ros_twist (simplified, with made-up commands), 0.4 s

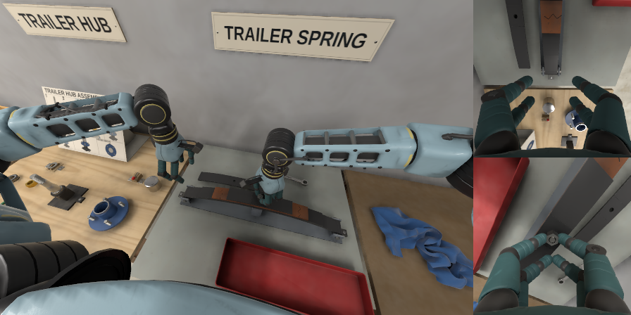R 389 -14 138, 0 0 -100, 81 59 0, 13, tips 19 -14 131, 19 15 131, -19 8 129, -19 -7 128. L 376 259 211, 0 0 -100, -100 0 0, 57, tips 19 37 131, 19 -36 131, -19 -36 131, -19 37 131. Base. Camera 130 20 611, 63 15 -76, 23 -97 0

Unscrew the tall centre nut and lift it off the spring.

right_twist: {linear: {x: -0.007, y: -0.007, z: 0.001}, angular: {x: 0.00, y: -0.02, z: -0.50}}
right_gripper: {position: 0.015}
right_thumb: {thumb_x: 0.000, thumb_y: -0.015, thumb_z: 0.003}
right_index: {index_x: 0.000, index_y: 0.032, index_z: 0.010}
right_middle: {middle_x: 0.000, middle_y: 0.009, middle_z: 0.001}
right_ring: {ring_x: 0.000, ring_y: -0.008, ring_z: 0.001}
left_twist: {linear: {x: 0.000, y: 0.000, z: 0.000}, angular: {x: 0.00, y: 0.00, z: 0.00}}
left_gripper: {position: 0.058}
left_thumb: {thumb_x: 0.000, thumb_y: 0.000, thumb_z: 0.000}
left_index: {index_x: 0.000, index_y: 0.000, index_z: 0.000}
left_middle: {middle_x: 0.000, middle_y: 0.000, middle_z: 0.000}
left_ring: {ring_x: 0.000, ring_y: 0.000, ring_z: 0.000}
cmd_vel: {linear: {x: 0.000, y: 0.000}, angular: {z: 0.000}}
